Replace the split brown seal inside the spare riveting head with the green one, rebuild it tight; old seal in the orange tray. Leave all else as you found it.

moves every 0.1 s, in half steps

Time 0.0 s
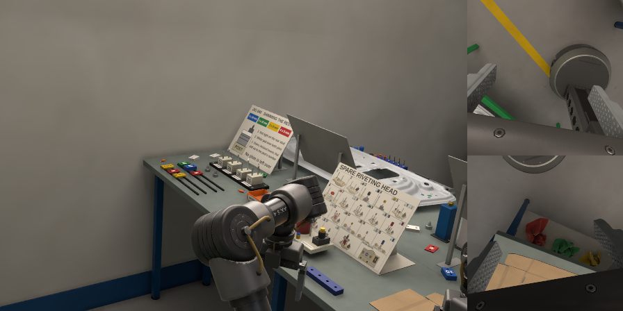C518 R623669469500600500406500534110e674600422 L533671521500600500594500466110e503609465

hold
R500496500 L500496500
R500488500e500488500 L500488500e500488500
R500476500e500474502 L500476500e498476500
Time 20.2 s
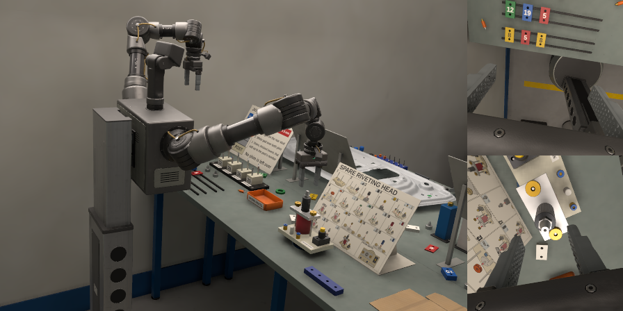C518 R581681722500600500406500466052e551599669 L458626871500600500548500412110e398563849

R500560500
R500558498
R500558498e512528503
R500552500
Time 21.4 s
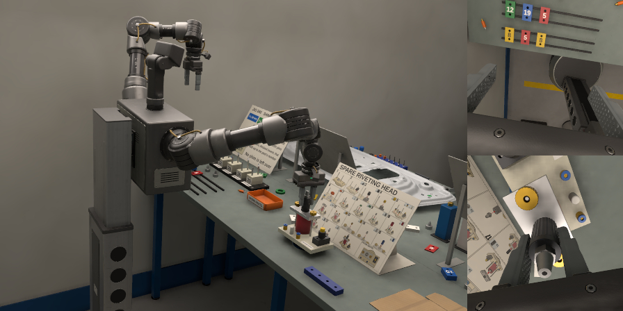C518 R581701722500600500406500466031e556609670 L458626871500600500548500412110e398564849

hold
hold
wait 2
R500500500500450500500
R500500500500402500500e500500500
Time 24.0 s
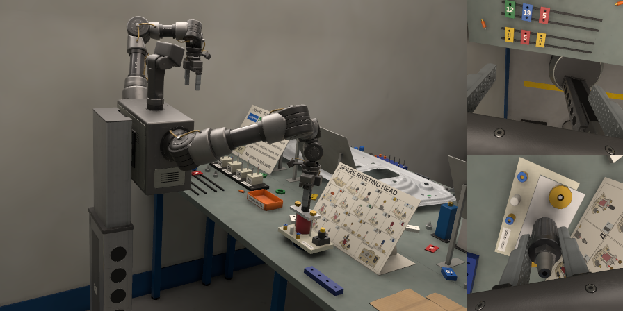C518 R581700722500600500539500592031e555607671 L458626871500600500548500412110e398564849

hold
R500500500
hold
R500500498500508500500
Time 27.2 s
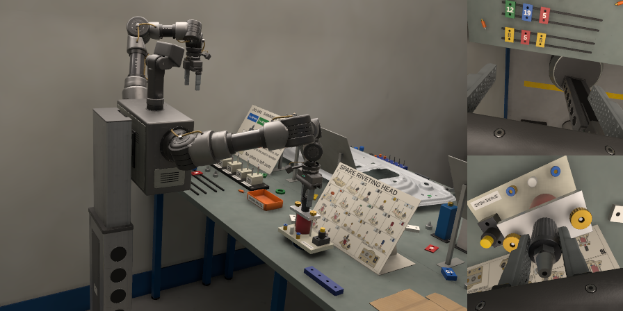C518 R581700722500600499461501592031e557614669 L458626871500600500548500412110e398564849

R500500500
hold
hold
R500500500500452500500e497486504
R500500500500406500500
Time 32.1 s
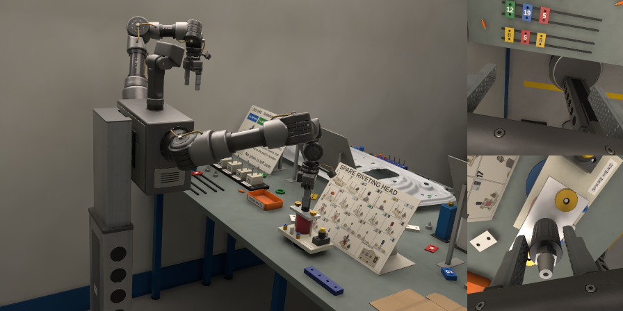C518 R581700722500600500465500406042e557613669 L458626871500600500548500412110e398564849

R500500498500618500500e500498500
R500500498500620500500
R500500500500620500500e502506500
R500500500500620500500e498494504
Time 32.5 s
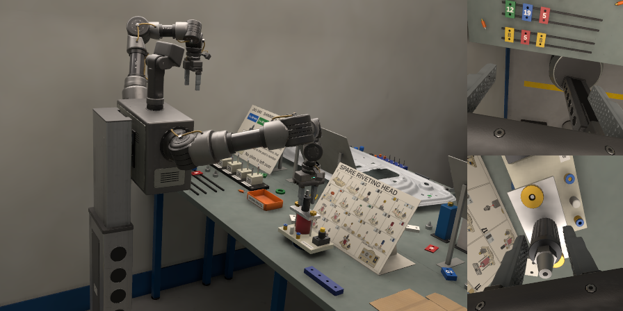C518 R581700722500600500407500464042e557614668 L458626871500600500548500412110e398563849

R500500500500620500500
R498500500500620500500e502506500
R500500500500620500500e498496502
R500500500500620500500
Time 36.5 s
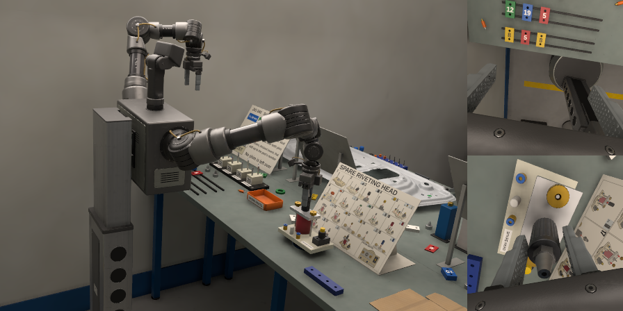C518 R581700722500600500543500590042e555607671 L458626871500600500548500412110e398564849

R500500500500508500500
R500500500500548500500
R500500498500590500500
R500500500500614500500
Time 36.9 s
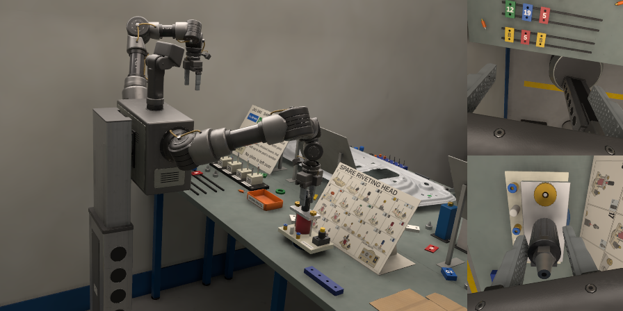C518 R581700722500600500576500565042e556609671 L458626871500600500548500412110e398564849

R500500500500620500500e503512494
R498500500500620500500
R498498500500618500500
R500500500500618500500
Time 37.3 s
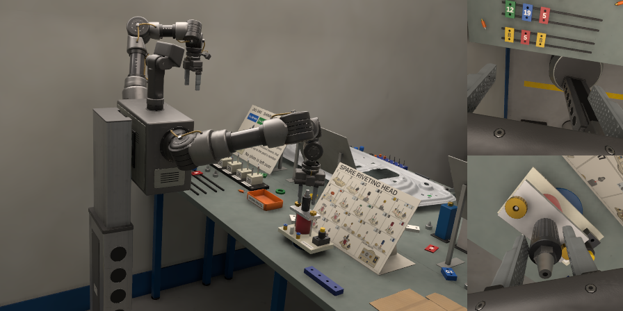C518 R581700722500600500599500486042e557612669 L458626871500600500548500412110e398564849

R500500500500618500500e503512496
R500500500500620498500e500498500
R500500500500620498500e498494500
R498500500500620500500
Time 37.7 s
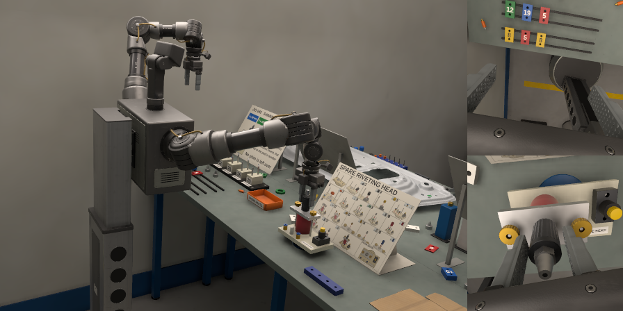C518 R581700722500600500555500417042e557612669 L458626871500600500548500412110e398564849

R498500500500620500500e500498500
R500500500500620500500
R500500500500618500500e500500500
R500500500500620500500e498496500
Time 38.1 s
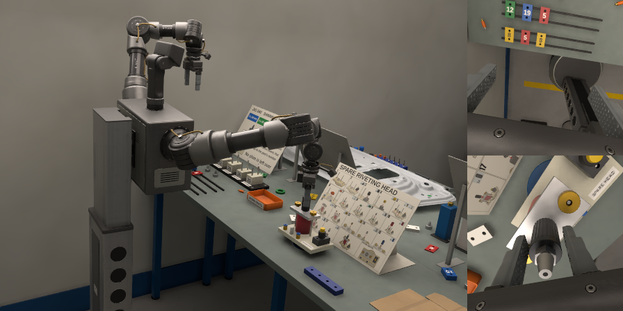C518 R581700722500600500474500403042e557613669 L458626871500600500548500412110e398563849

R500500500500620500500e498494502
R500498500500620500500
R500500500500620500500e500500500
R500500500500618500500e498496502
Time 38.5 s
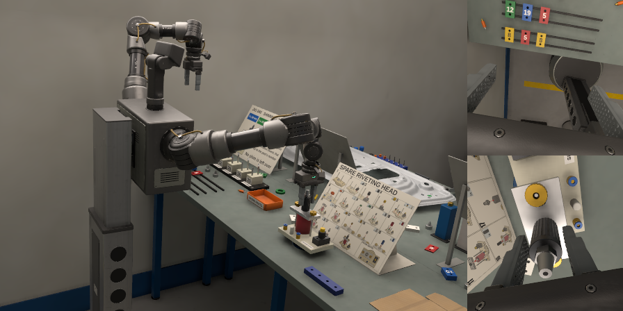C518 R581700722500600500410500456042e557613669 L458626871500600500548500412110e398563849

R500500500500618500500
R500498500500618500500e500500498
R500500498500620500500e498494500
R500500500500620500500
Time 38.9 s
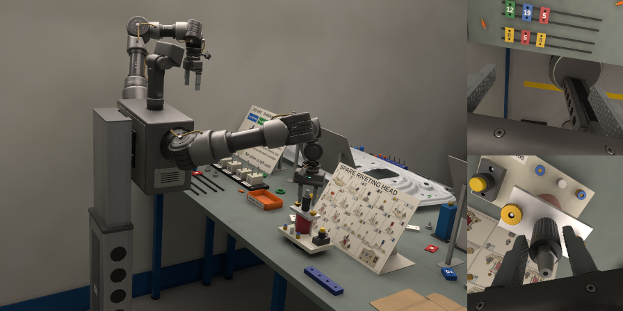C518 R581700722500600500407500537042e557612669 L458626871500600500548500412110e398564849

R498500500500618500500e502504498
R500500500500620500500e500498500
R500500500500612500483e498494500
R500500500500574500500
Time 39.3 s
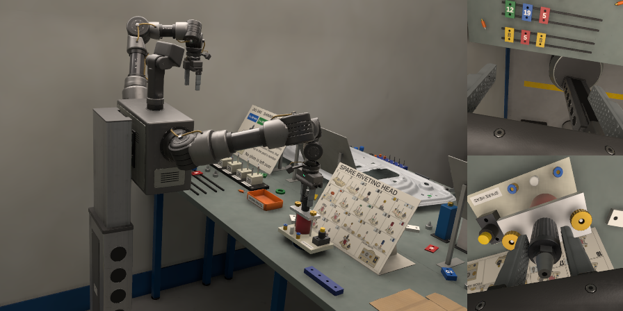C518 R581700722500600500462500592032e557613669 L458626871500600500548500412110e398564849

hold
hold
hold
hold
R500498500500454500504
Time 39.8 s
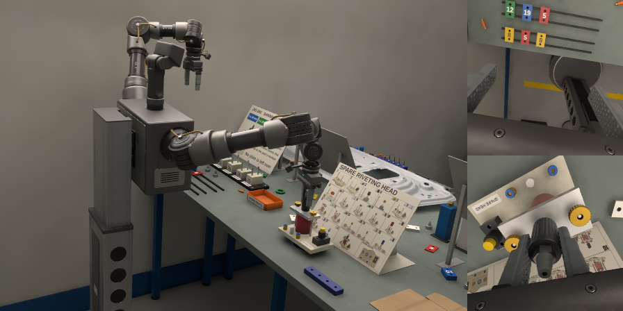C518 R581700722500600500467500594031e557613669 L458626871500600500548500412110e398564849

R500498500500406500500
R500498500500382500500e494482503
R500498500500382500500
R500498500500380500500
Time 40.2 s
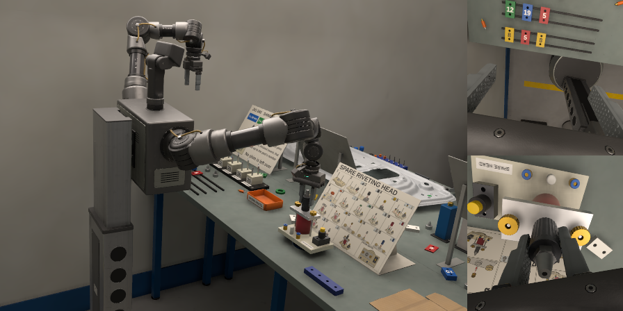C518 R581700722500600500412500548031e556610670 L458626871500600500548500412110e398563849

R500498500500382500500e495484507
R500498500500380500500e496490502
R500498500500380500500
R500496500500380500500
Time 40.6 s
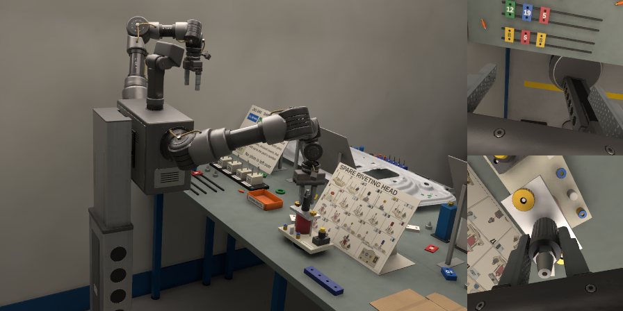C518 R581700722500600500406500466031e556608670 L458626871500600500548500412110e398564849

R500496500500380500500e500500500
R500496500500380500500
R502496500500380500500
R502496500500380500500e500500500
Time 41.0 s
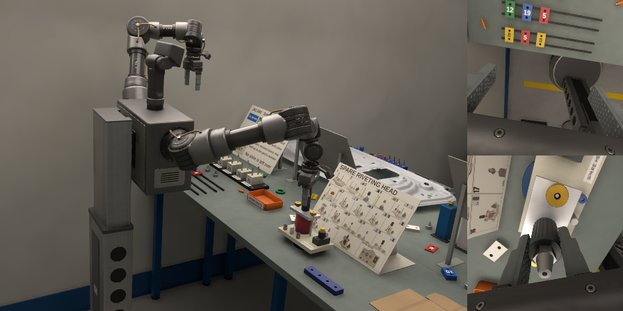C518 R581700722500600500464500407031e555608670 L458626871500600500548500412110e398564849

R502496500500382500500
R502496500500382500500
R502496500500380498500e502504500
R502496500500378498500
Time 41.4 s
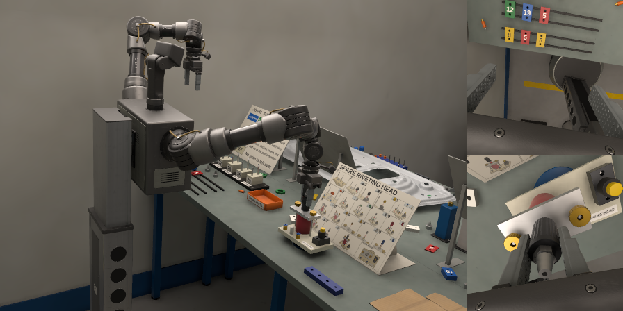C518 R581700722500600500546500411031e555608670 L458626871500600500548500412110e398564849

R502496502500382500500
R502496502500380500500e498496502
R500494502500382500500
R500494502500380500500e500502496
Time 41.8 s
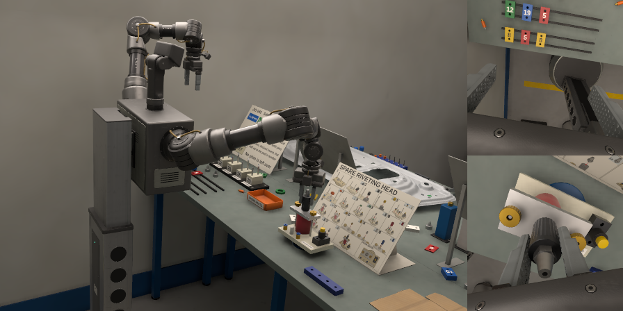C518 R581700722500600500597500475031e555608671 L458626871500600500548500412110e398564849

R500494502500380500500
R500496500500380500500
R500498500500380500500e500498498
R500498500500380500500
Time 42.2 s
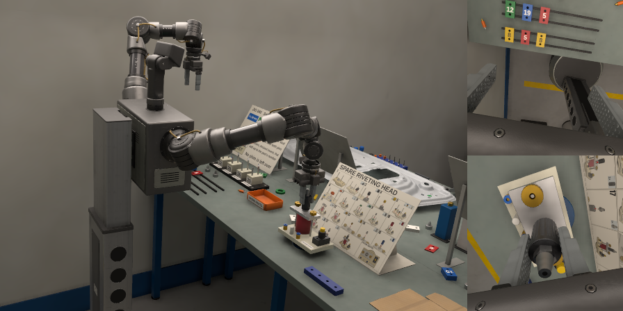C518 R581699722500600500583500556031e555607671 L458626871500600500548500412110e398564849

R500500500500388500500
R500498500500426500500
hold
hold
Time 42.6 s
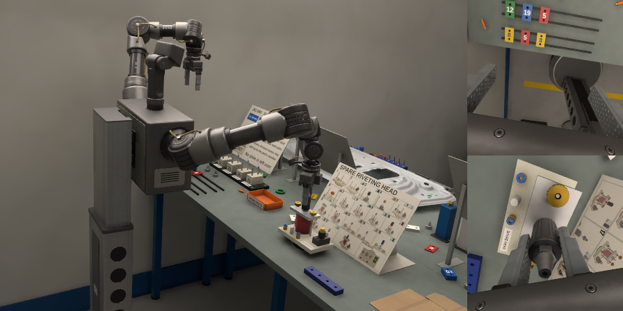C518 R581699722500600500543500590031e555606671 L458626871500600500548500412110e398564849

R500498500500500500500
hold
hold
R500484500
R500468500
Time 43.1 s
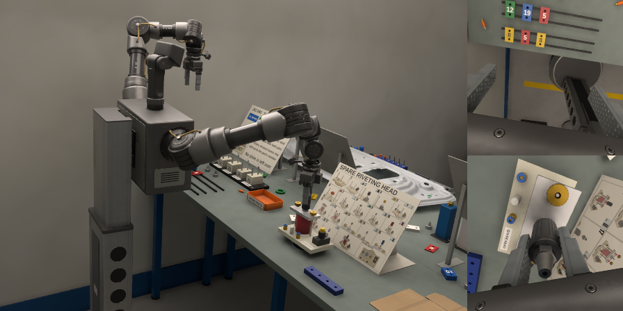C518 R582697722500600500542500591031e555606671 L458626871500600500548500412110e398564849

R498456500
R498452500500502500500
R494446501500510500500
R487444506500520500500
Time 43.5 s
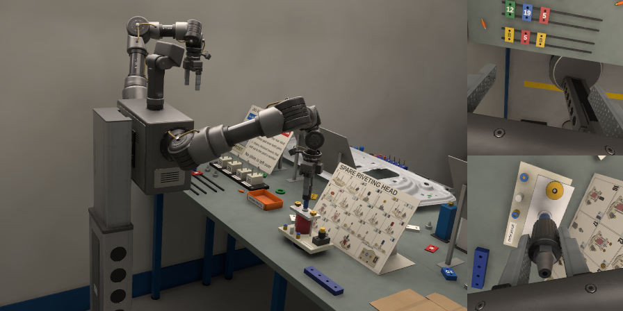C518 R581687722500600500547500588031e552601670 L458626871500600500548500412110e398564849

R456456521500538500500
R426472539500552500500
R405486550500558500500
R399498552500558502500
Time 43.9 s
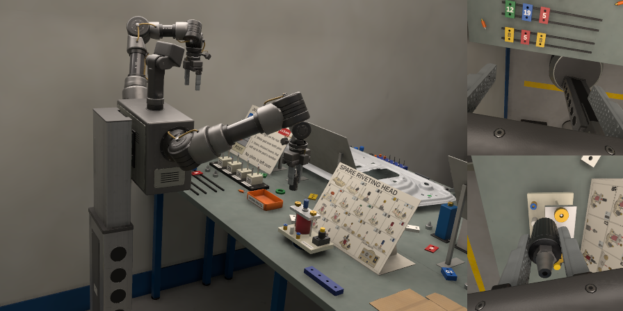C518 R568682729501600500571499570031e551597671 L458626871500600500548500412110e398563849

R397512551500562502500
R401526548500566502500
R409546545500572502500
R420566542500574502500e517530560
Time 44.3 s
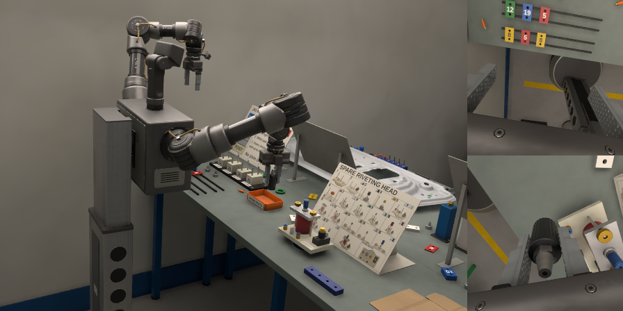C518 R546689739500600500597500524031e553600680 L458626871500600500548500412110e398563849

R437586532500574502500e521546560
R456598521502572500500e526564551
R473608513502568500500e529578543
R489608505500560500500e525580537
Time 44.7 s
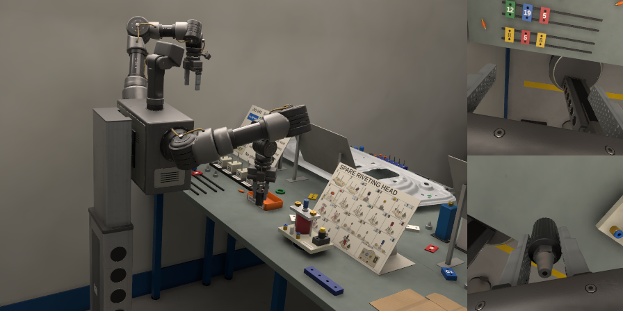C518 R538707743500600500598500480031e557612691 L458626871500600500548500412110e398563849

R496604500500540500500e521578526
R498594500502522500500e515574520
R498578500
R500562498
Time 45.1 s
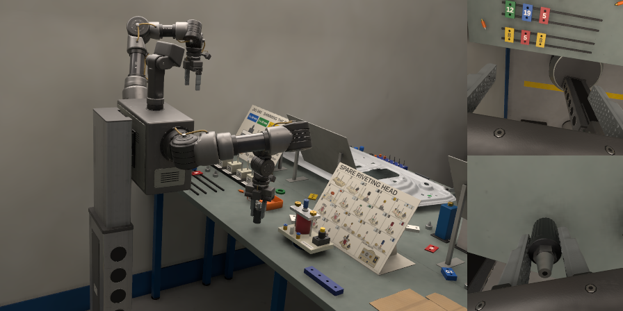C518 R538727744500600500592500461031e561627696 L458626871500600500548500412110e398563849

R500540498
R502522498
R500508500
hold
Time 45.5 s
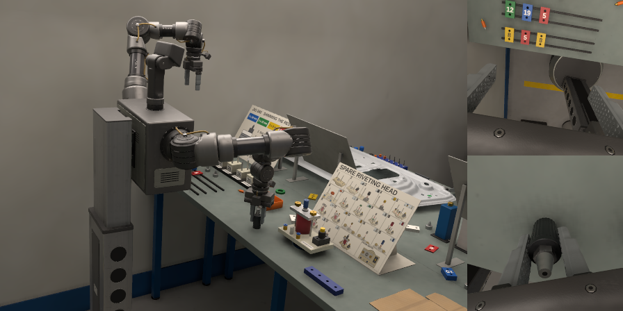C518 R538732743500600500592500461031e561632697 L458626871500600500548500412110e398563849

hold
hold
R500502500500500500520
hold
hold
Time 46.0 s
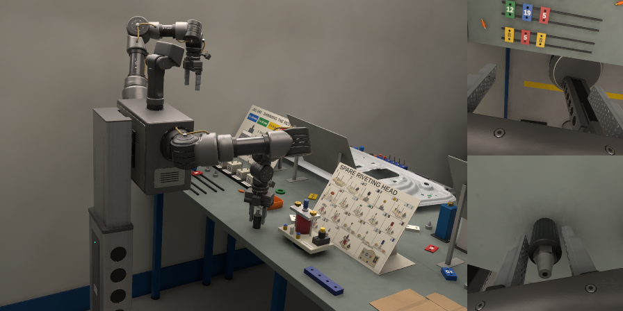C518 R538733743500600500592500461047e561632697 L458626871500600500548500412110e398564849

hold
R500496500
R500480500
R500460500
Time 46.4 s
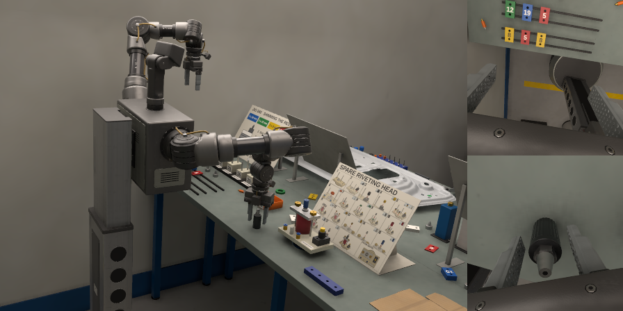C518 R538731744500600500592500461051e561631697 L458626871500600500548500412110e398564849

R500436498
R500418498498502500500
R502408500498514500500e486422482
R506402497500528500500
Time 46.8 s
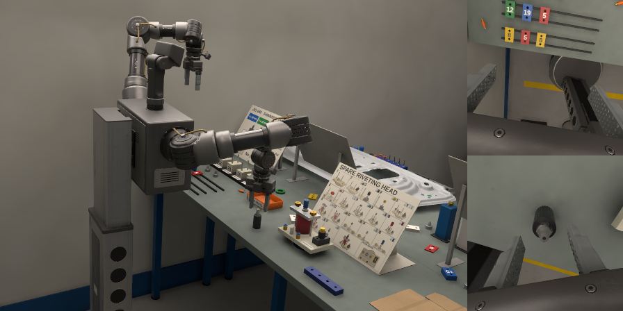C518 R538716743500600500591500458051e559619694 L458626871500600500548500412110e398564849

R517398492500542500500
R530402482500550502500
R551414474500556502500
R568428464500558500484e479454442
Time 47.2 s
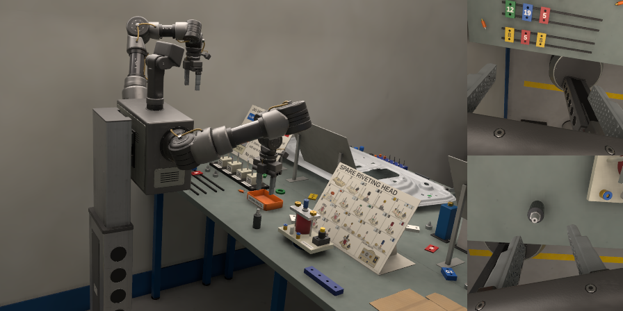C518 R544696740500600501572500430051e556606683 L457626871500600500548500412110e398564849

R582450458498556500500e482466448
R591466455498554500500e484474454
R595484452498548500500e490486463
R599492450500544500500e494496468
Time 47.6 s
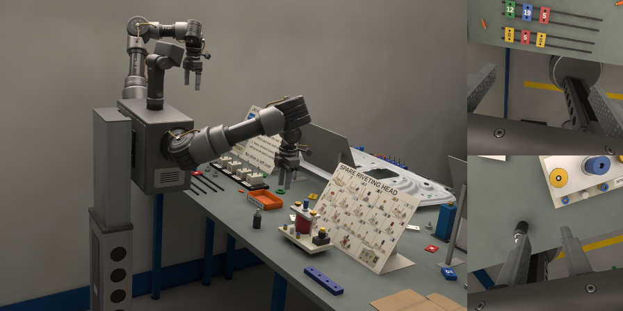C518 R562688732499600500541500409035e553601674 L458626871500600500548500412110e398563849

R597500450500542498500e501510474
R589506453500540498500e504516483
R564518466500534498500
R534528482500526498500
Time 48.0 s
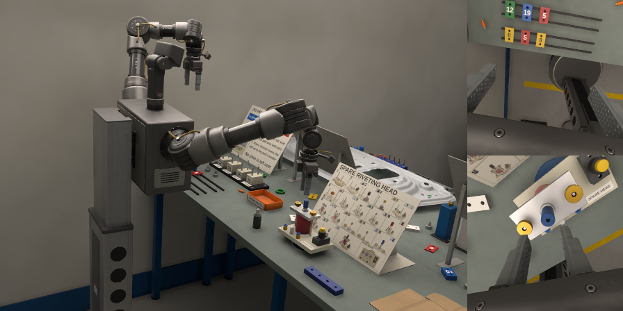C518 R580689723499600500514501401035e553603669 L458626871500600500548500412110e398564849

R513522494
hold
R498502502500500500500
R498500500
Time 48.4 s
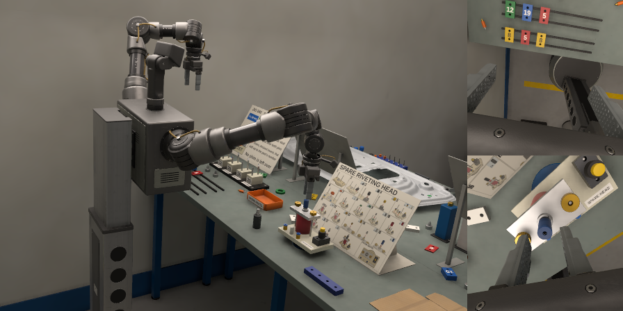C518 R581692722500600500508500400035e554605669 L458626871500600500548500412110e398564849

hold
R500510500
R500528500
R500544500
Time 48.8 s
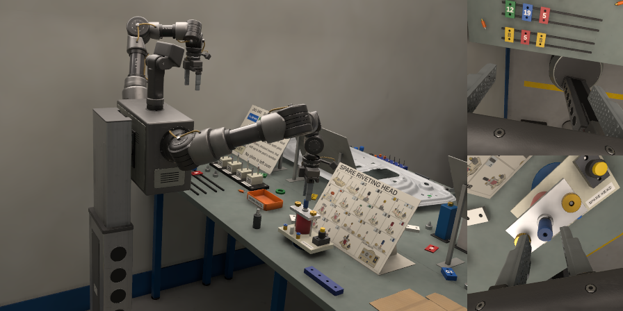C518 R581695722500600500508500400035e555607669 L458626871500600500548500412110e398564849

R500548500
R500536500
R498518500
hold
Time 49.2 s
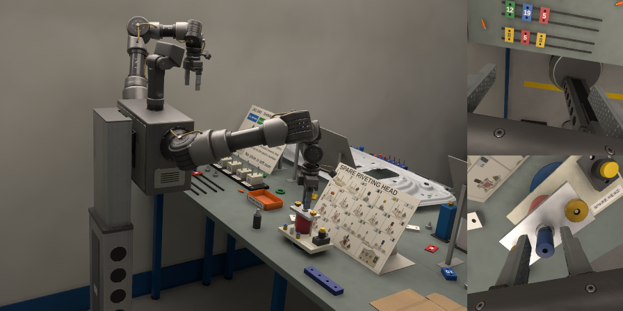C518 R581702722500600500508500400035e557611670 L458626871500600500548500412110e398564849

hold
R500498500500500500464
hold
hold
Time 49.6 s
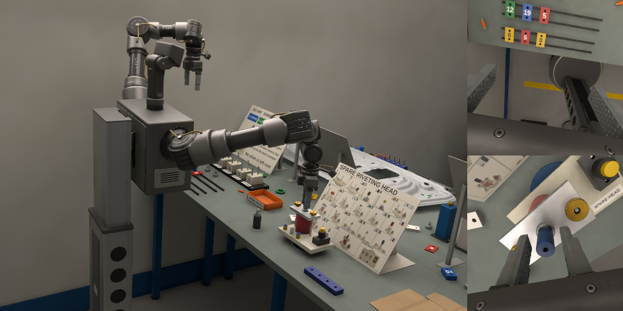C518 R581702722500600500508500400029e557611670 L458626871500600500548500412110e398564849

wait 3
R500500500
hold
hold
R500492500
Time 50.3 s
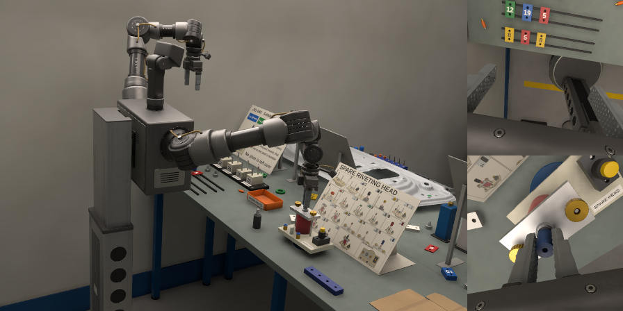C518 R581702722500600500508500400018e557611670 L458626871500600500548500412110e398564849

R500486500
R500480500
R498476500
R498472500
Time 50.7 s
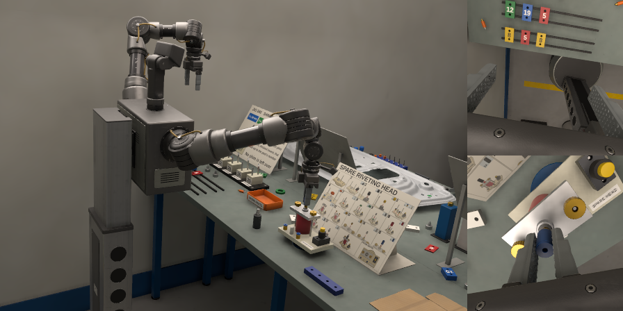C518 R581699722500600500508500400018e556609669 L458626871500600500548500412110e398564849

R496466502
R487456510
R470448520e485462510
R438462540498502500500e488466520
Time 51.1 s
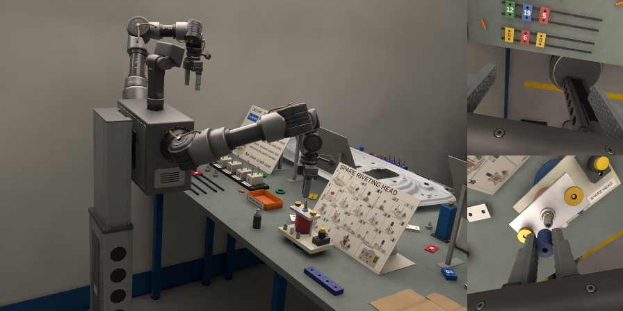C518 R579690724500600500508500400018e554604670 L458626871500600500548500412110e398564849

R414482557e496478531
R401498564e499486540
R399502566
R399502566
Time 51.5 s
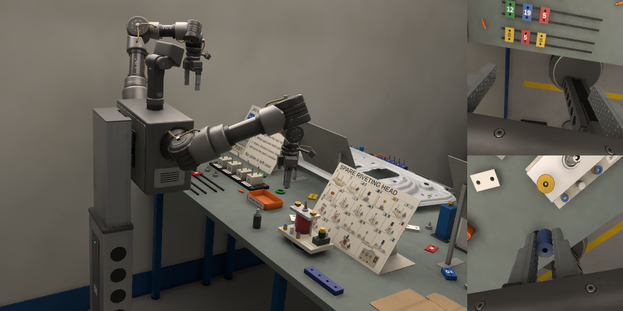C518 R562688734500600499507499400018e553600678 L458626871500600500548500412110e398564849

R401502564500502502500
R399506564
R399516564e494496581
R405534562e495506589
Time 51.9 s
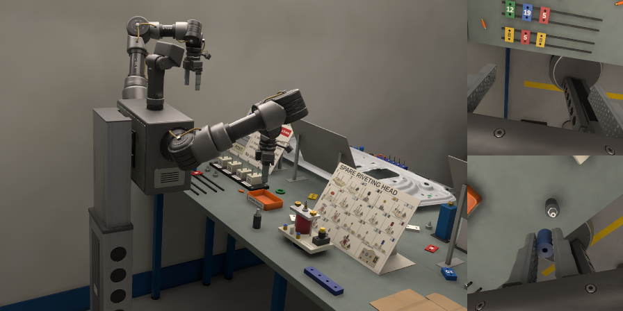C518 R539690749500600499506499400018e552599693 L458626871500600500548500412110e398564849

R416552556502502500500e497524591
R431576546e502548588
R446594535500502502500e507566580
R466608520500502502500e512582565
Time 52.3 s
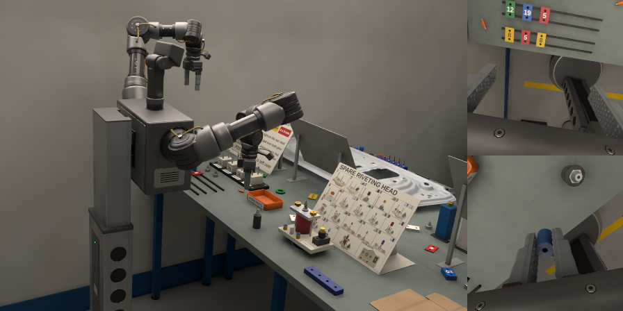C518 R524704758500600499505499400018e552607711 L457626871500600500548500412110e398564849

R483612510e514588549
R492610503e514588535
R498600500
R500586500
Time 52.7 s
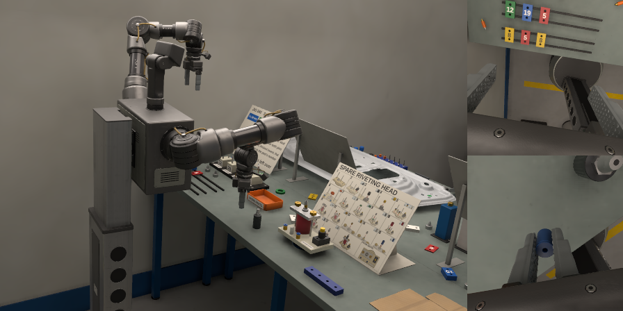C518 R522724760499600499504499400018e554625720 L458626871500600500548500412110e398563849

R502568500
R502546498
R500526498
R500510500
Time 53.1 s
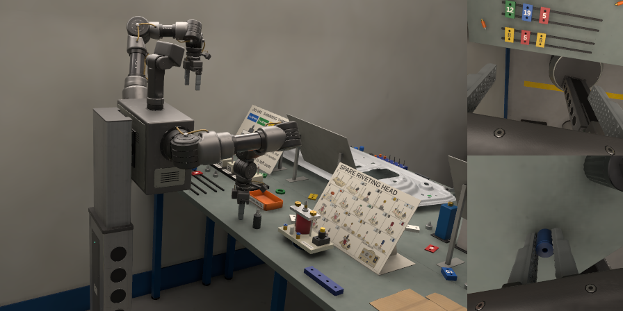C518 R522737760500600500504500400018e555634721 L458626871500600500548500412110e398563849

hold
hold
hold
R500500500
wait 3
